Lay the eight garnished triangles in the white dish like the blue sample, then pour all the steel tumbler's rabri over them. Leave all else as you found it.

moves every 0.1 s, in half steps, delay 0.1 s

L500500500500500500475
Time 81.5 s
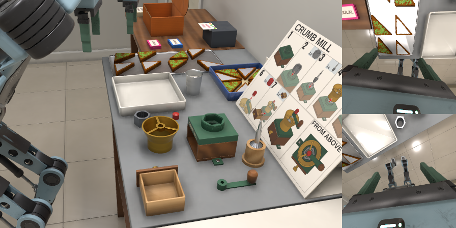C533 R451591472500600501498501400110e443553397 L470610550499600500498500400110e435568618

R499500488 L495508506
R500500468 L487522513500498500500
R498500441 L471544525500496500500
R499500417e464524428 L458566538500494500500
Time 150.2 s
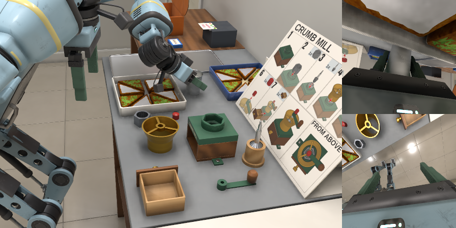C533 R458591414501600501498501400110e420573358 L527642512567565536452500588054e472571558

L498478500
L498462500
L496454498e490470503
L485456490498500504500e488466501
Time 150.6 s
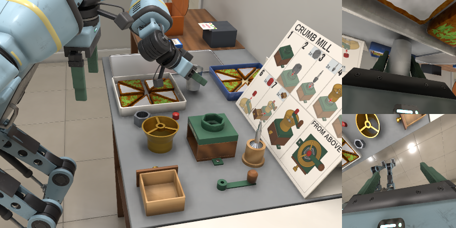C533 R458591414501600501498501400110e420573358 L526637511567565536452500588054e471569559

L466466480495500510500
L443480470492500515500
L426494462488500521500
L414500454487500525500
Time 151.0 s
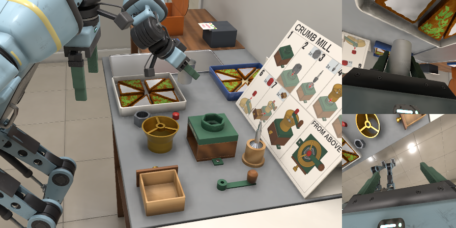C533 R458591414501600501498501400110e420573358 L517631506561572533452500588054e469563559

L409502450487500527500
L409502450487500525500e498496482
L416502455487500523500
L435504465490498519500
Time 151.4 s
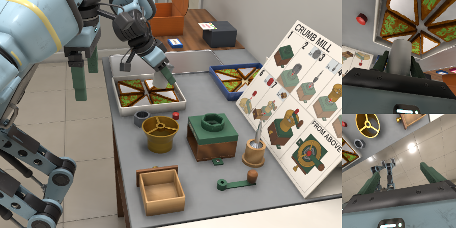C533 R458591414500600501498501400110e420573358 L498631496547585525453500588054e469563557

L454506475492498513500
L477506487495500508500
hold
hold
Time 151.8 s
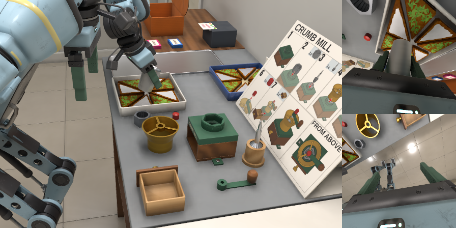C533 R458591414501600501498501400110e420573358 L490632492539590521452500588054e469564555

hold
hold
hold
hold
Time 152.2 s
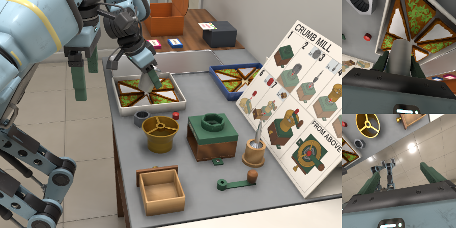C533 R458591414501600501498501400110e420573358 L490632492539590521452500588054e469564555

hold
hold
hold
hold
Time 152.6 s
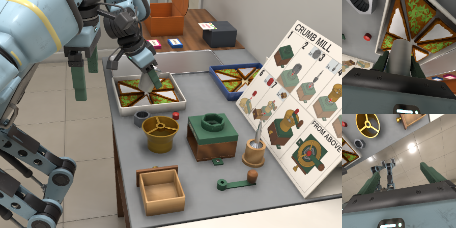C533 R458591414501600501498501400110e420573358 L490632492539590521452500588054e469564555

hold
hold
L496506504492500515500
L493514509483500530500
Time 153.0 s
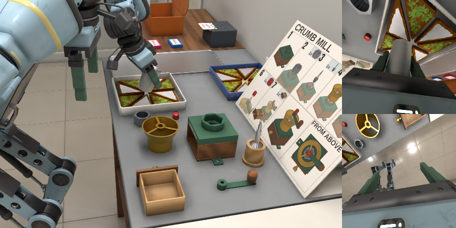C533 R458591414501600501498501400110e420573358 L490632492538590521452500588054e469564555

L492516519480500538500
L491516527480500536500
L487512529482500532500e501526563
L480510534485500527500
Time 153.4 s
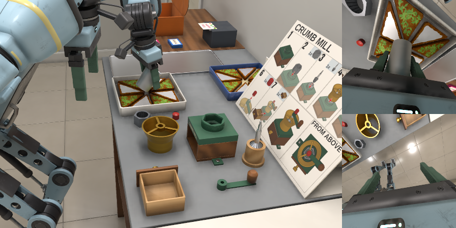C533 R458591414501600501498501400110e420573358 L488635496513599507452500588054e471571567

L470506539490500517500
L461504540495500511500
L450498531497500508500
L443494520497500508500
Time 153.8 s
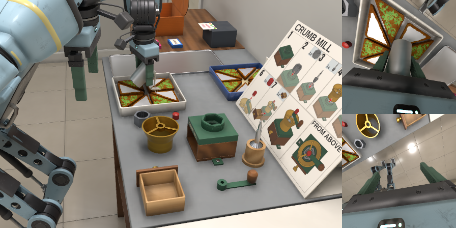C533 R458591414501600501498501400110e420573358 L481637504500600500452500588054e470575579

L441486504497500508500
L443482492495500508500e496488502
L448486476495500508500e501490488
L454496465497500508500e507496471
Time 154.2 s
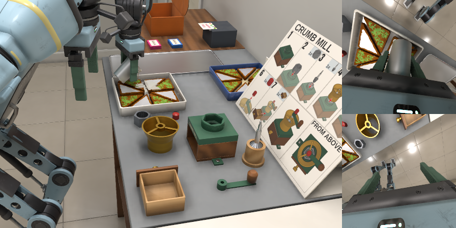C533 R458591414501600501498501400110e420573358 L469634504495600497452500588054e469574583

L465502454497502508500e511498459
L478500445495502508500
L490498441495500508500
L504502442495498508500
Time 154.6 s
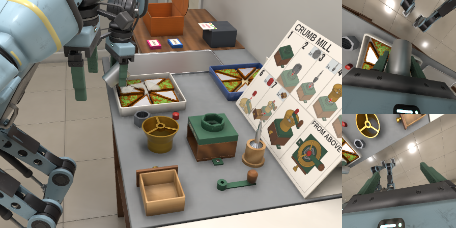C533 R458591414501600501498501400110e420573358 L462634494490599495452500588054e471574576

L520502446495500508500
L533502453495500508500
L544500465495500506500
L551500475495500506500e504514480
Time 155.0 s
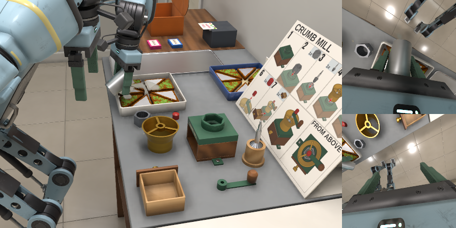C533 R458591414501600501498501400110e420573358 L467634483484598492452500588054e473577566

L553504490495500508500e503512490
L556508502497500508500
L554510518497500506500
L549510532495500506500
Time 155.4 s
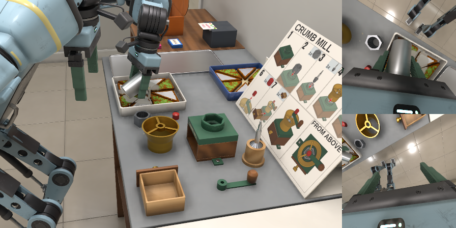C533 R458591414501600501498501400110e420573358 L479635481479597489452499588054e474581563

L538512542495500508500
L527512551495500508500
L512508556495500508500e495510550
L500504558497500508500
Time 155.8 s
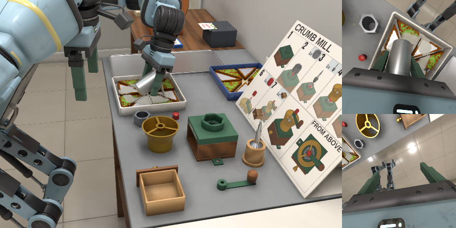C533 R458591414501600501498501400110e420573358 L486638491474595486452500588054e474586570

L484500555497500508500
L470500549497500508500
L459500540495500508500
L451496529495500508500e485502545
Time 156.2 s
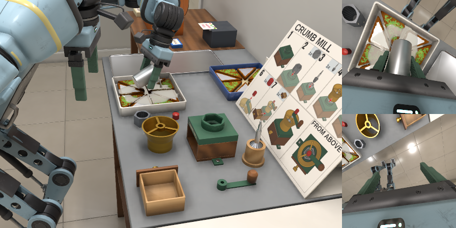C533 R458591414501600501498501400110e420574358 L482638502469593483452500588054e471587582

L444490516497500508500e489498531
L443484504497500508500e492496519
L443488486495500510500e497498506
L449494474495500510500
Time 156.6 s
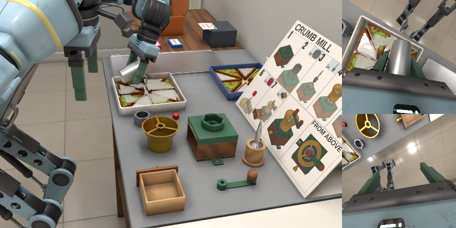C533 R458591414501600501498501400110e420574358 L470636505464591480452500588054e469588590

L458500461497500510500
L469500452495500508500
L482502446495500510500
L496502441495500510500
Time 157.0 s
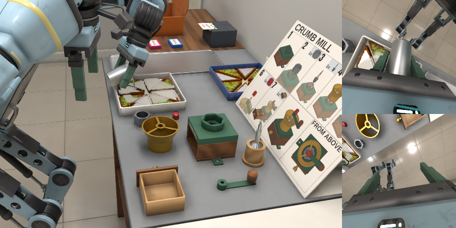C533 R458591414501600501498501400110e420574358 L462636496458588477452500588054e471589586

L512502443495500510500e513508453
L524500448493500507500
L537500458495500508500
L546500467495500510500
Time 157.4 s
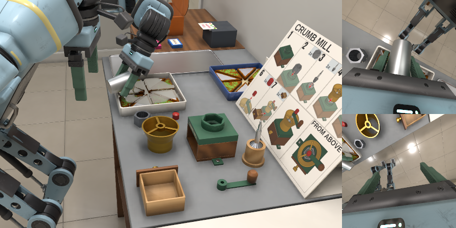C533 R458591414501600501498501400110e420573358 L465636484452584474452500588054e474591575

L555500480493500509500
L557496492493500509500
L557494508495500510500
L554494522495500511500e501508494
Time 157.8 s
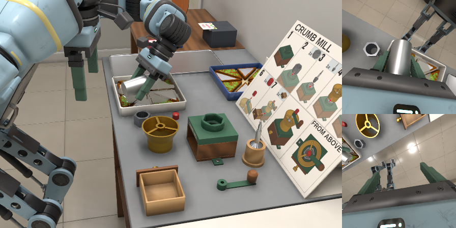C533 R458591414501600501498501400110e420573358 L477636481446579470452500588054e475596568

L544494535492500513500e499508510
L535494546490500515500e498512522
L518492554488500521500
L500488556487500527500
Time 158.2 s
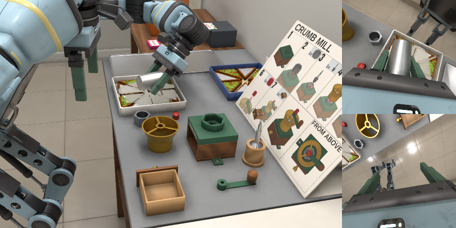C533 R458591414501600501498501400110e420574358 L485634489438570466452500588054e475598569

L481488548485500529500
L468486535485500529500
L464484516487500525500
L464480500490500521500e494516515
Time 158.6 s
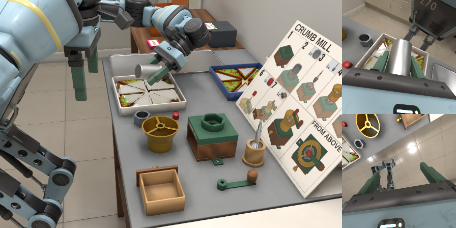C533 R458591414501600501498501400110e420574358 L481632498425552459452500588054e472605579

L473482489492500515500e498508504
L486488484495500511500e501506494
L493494487
L498498496498500502500
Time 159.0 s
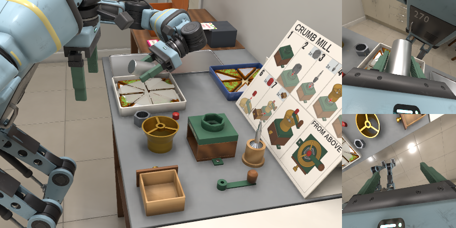C533 R458591414500600501498501400110e420573358 L476628496420541456452499588054e471608580

L500498500
hold
hold
hold
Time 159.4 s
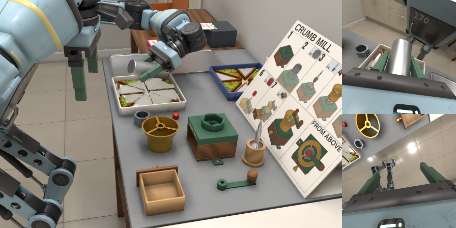C533 R458591414501600501498501400110e420574358 L476628496420541456452500588054e472608580

hold
hold
hold
hold
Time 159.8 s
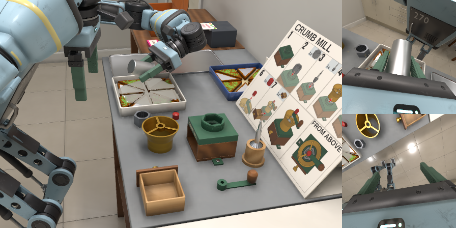C533 R458591414501600501498501400110e420574358 L476628496420541456452500588054e472608580

hold
hold
hold
hold
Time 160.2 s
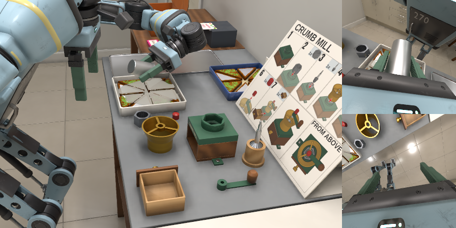C533 R458591414501600501498501400110e420574358 L476628496420541456452500588054e472608580

L499516494510500485500
L497532488518500466500
L497530490528500447500
L500524498538500434500e504420504
